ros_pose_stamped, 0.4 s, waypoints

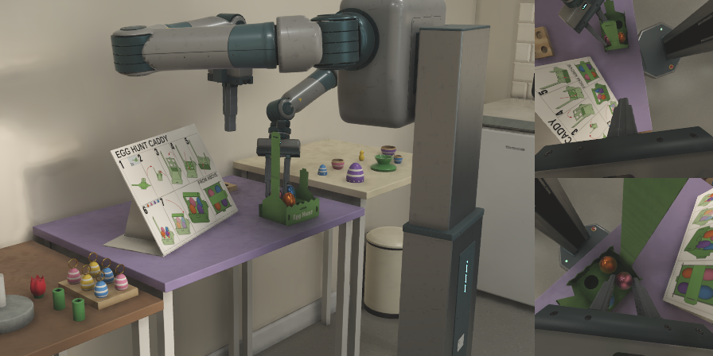R 439 -115 73, -18 38 -91, 90 43 0, 39. L 446 104 312, 0 0 -100, -98 22 0, 0. Base. Camera -635 1585 661, 53 -81 -26, -84 -55 0
right_pose: {position: {x: 0.4385, y: -0.1149, z: 0.0728}, orientation: {x: -0.521, y: -0.826, z: -0.114, w: 0.184}}
right_gripper: {position: 0.0395}
left_pose: {position: {x: 0.4462, y: 0.1041, z: 0.3115}, orientation: {x: -0.625, y: 0.780, z: -0.001, w: 0.000}}
left_gripper: {position: 0.0000}
base: {forward: 0.0000, left: 0.0000, turn_left: 0.000}

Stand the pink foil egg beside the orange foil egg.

right_pose: {position: {x: 0.4389, y: -0.1143, z: 0.0683}, orientation: {x: -0.521, y: -0.826, z: -0.114, w: 0.184}}
right_gripper: {position: 0.0545}
left_pose: {position: {x: 0.4462, y: 0.1041, z: 0.3115}, orientation: {x: -0.625, y: 0.781, z: -0.002, w: 0.001}}
base: {forward: -0.0002, left: -0.0001, turn_left: 0.000}
